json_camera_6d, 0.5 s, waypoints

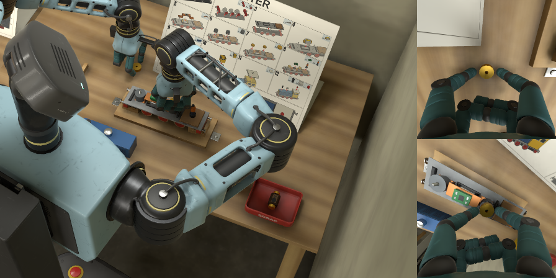R -83 -78 1666, -6 53 84, 99 -7 11, 25, tips 18 -20 131, 19 22 131, -19 -19 81, -19 12 104. L -208 -202 1827, -6 53 84, -36 78 -52, 32, tips 19 24 131, 19 -24 131, -19 19 81, -19 -12 104. Base. Camera 1459, 6 -54 -84
{"right": {"position": [-0.083, -0.078, 1.666], "rotation": [-0.122, -0.842, 0.525, 0.991, -0.074, 0.112], "gripper": 0.025, "thumb": [0.018, -0.020, 0.131], "index": [0.019, 0.022, 0.131], "middle": [-0.019, -0.019, 0.081], "ring": [-0.019, 0.012, 0.104]}, "left": {"position": [-0.208, -0.202, 1.827], "rotation": [0.932, 0.332, -0.146, -0.358, 0.778, -0.517], "gripper": 0.032, "thumb": [0.019, 0.024, 0.131], "index": [0.019, -0.024, 0.131], "middle": [-0.019, 0.019, 0.081], "ring": [-0.019, -0.012, 0.104]}, "base": [0.000, 0.000, 0.000]}

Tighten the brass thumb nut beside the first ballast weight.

{"right": {"position": [-0.067, -0.092, 1.667], "rotation": [-0.935, -0.324, 0.142, 0.349, -0.780, 0.520], "gripper": 0.025, "thumb": [0.018, -0.020, 0.131], "index": [0.019, 0.022, 0.132], "middle": [-0.019, -0.021, 0.085], "ring": [-0.019, 0.021, 0.091]}, "left": {"position": [-0.208, -0.202, 1.827], "rotation": [0.929, 0.335, -0.155, -0.365, 0.774, -0.517], "gripper": 0.032, "thumb": [0.019, 0.024, 0.131], "index": [0.019, -0.024, 0.132], "middle": [-0.019, 0.021, 0.085], "ring": [-0.019, -0.021, 0.091]}, "base": [0.000, 0.000, 0.000]}
